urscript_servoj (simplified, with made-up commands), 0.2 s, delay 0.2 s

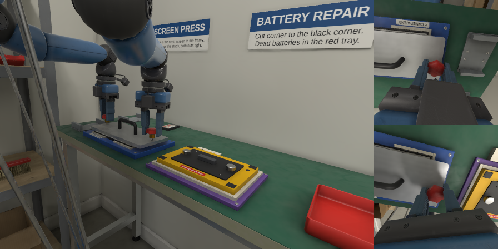R joints -37 2 86 0 -88 -166, 372 8 63, 0 0 -100, 39 -92 0, 34. L joints 9 -9 98 0 -89 166, 372 260 64, 0 0 -100, 9 100 0, 34. Torso joints 829. Base. Camera -55 -454 244, 77 59 -24, 62 -78 6
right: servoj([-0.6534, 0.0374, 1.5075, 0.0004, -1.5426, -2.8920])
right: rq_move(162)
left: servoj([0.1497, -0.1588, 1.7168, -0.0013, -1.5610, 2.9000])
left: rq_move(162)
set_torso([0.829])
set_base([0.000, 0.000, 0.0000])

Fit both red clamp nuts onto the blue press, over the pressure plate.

right: servoj([-0.6526, 0.0404, 1.4890, 0.0010, -1.5268, -2.8927])
right: rq_move(255)
left: servoj([0.1489, -0.1572, 1.6982, -0.0014, -1.5443, 2.9008])
left: rq_move(255)
set_base([0.000, 0.000, 0.0003])
